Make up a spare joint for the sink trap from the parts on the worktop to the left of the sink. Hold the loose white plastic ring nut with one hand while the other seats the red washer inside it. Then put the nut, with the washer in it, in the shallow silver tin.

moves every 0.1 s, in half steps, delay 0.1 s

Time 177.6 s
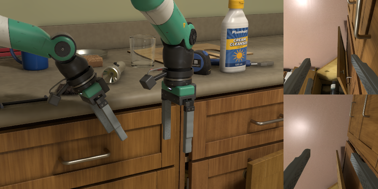C516 R519598480500600500455500589080e498493442 L484597494547588510458512590080e402515476

hold
R501502499500502500500 L503492500501500499500
R506504497503506500500 L511482500503502494500
R511510498507512502500e503514483 L525460504508502485500
R517514498513516502500e500530467 L541438508512502475500
R517518498517516501500 L557416518517502460500
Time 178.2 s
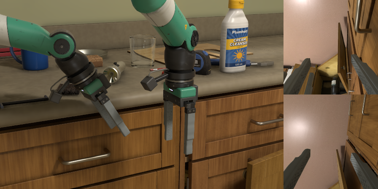C516 R520599480500600503459498591080e498494441 L487593495551585512459511591080e401515476

R517518498521514502500 L573400525520500448500
R514514500525508501500 L584390540522496436500
R513508505528502498500 L587386553524492429500
R507500504528494495500 L585390552521494426500
R503492506529488492500 L579398544518502426500
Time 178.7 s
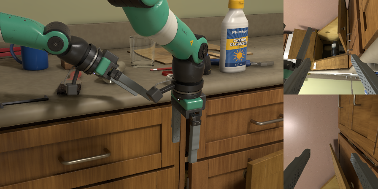C516 R524601480499598519465482592080e496504429 L503571503580555526462513591080e397514476

R501486507527484488500 L577398538517508427500
R498480507527480485500 L571394535517514430500
R497476508527478483500 L570398522516526438500
R496470507526478481500 L568414500516542452500
R494466505525478480500 L567438481517554471500
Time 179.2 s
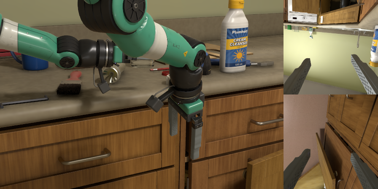C516 R523598481504592539451468581080e488513415 L519549510598505520479517596080e408517474

R493460504522476477500 L565460475517562489500
R491454503522476474500 L559484484521564511500
R490446501521476470500 L550510500526562531500
R490440501521476467500 L538530520531554545500
R489434500520476465500 L528542539538544555500
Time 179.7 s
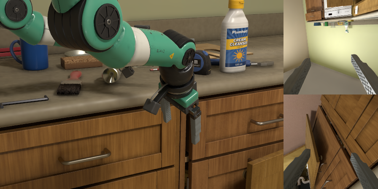C516 R522588482512583555432467565080e479518404 L532543507597506477523503597080e427519483

R489430497517478465500 L521544554543534561500
R489424494514480462500 L515540566547526562500
R490420493513484461500 L509532568550522563500
R490418493513486461500 L506520568553520560500
R493422493511490465500 L504508560553522557500
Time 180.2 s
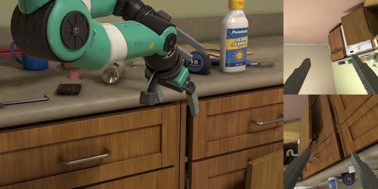C516 R520572480524571567416481551080e470519392 L535551519576555465547490588080e443515499

R495432494511492471500 L503494547552524556500
R497448494508496479500 L500486530546526553500
R499466496506498486500 L499480517539524545500
R499482499 L498480507531520536500
L496482501520516525500
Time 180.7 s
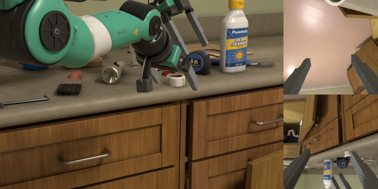C516 R519560479533561572412493546080e464519384 L536549527543588479567484573080e459506507

L499488499512510516500
R500500500 L499494499
hold
R500500500499500499500
hold
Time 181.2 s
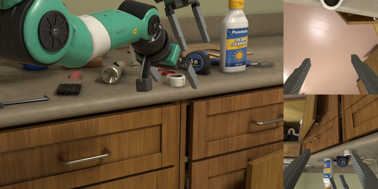C516 R519559479533561572411494546080e464518384 L535547527534593484572485567080e465502507

R500500500
R500500500500500500500
B502500503
B509501513
B520502528
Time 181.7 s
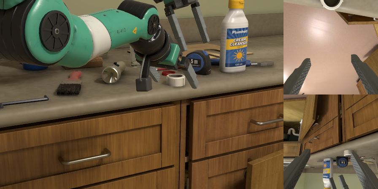C516 R519560480533561572411494546080e464518384 L535547528534593484572486568080e465502507

B532503544
B541505557
B547506567
B551507573
B553507575
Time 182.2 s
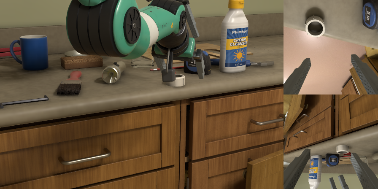C516 R525560504519561577404494528080e486518397 L532547554536593491558485580080e467502518

B552507573
R500500500 B547506567
B540505557
B531504544
B520503529
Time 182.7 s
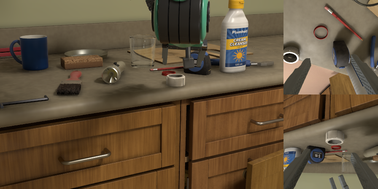C516 R526559535500561580400494505080e515518424 L521547586538593499537485592080e466502536

B509501513
hold
hold
hold
hold
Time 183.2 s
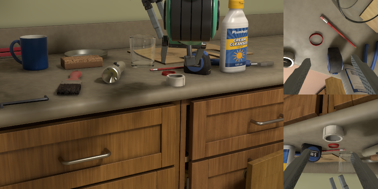C516 R526560540497561579400494501080e520518430 L519547590537593501534486593080e465502540

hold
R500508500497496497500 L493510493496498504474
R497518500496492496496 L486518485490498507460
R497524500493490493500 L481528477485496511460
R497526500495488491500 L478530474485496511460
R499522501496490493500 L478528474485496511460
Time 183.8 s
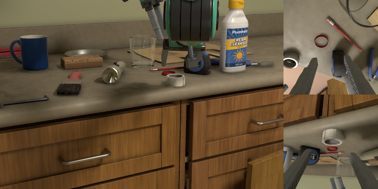C516 R525562540496563578400497497076e520519431 L517551588534594496533492594045e465502540

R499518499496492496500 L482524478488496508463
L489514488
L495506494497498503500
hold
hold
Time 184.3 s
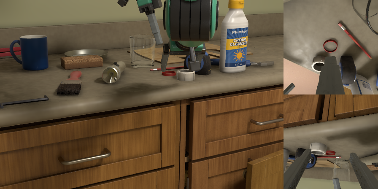C516 R525565540494564576400500492076e520519433 L514554584530595491531500595000e465503540

hold
hold
R507502513
R512504527
R525504553
R536504573
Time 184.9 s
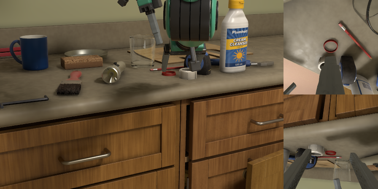C516 R526565543494564576400500493076e521519437 L514554584529595491531500595000e465503540

R545500586
R547498585
R539496568
R531494548
R516496526
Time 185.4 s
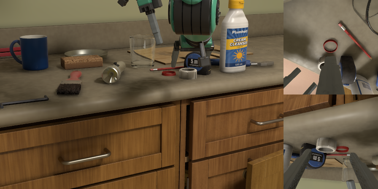C516 R534566558494564576400500492076e524518452 L514554584529595491531500595000e465503540

hold
hold
hold
R500506506
R498514515
